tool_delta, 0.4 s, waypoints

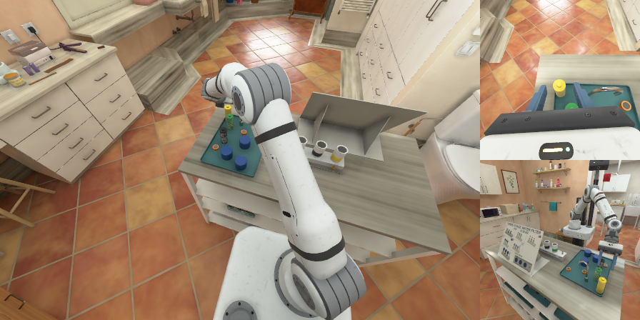R -69 546 753, 16 70 69, 98 -1 -22, 53. Camera 1551, 0 81 58, 100 0 0

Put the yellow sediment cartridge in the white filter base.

R479497566501501500500
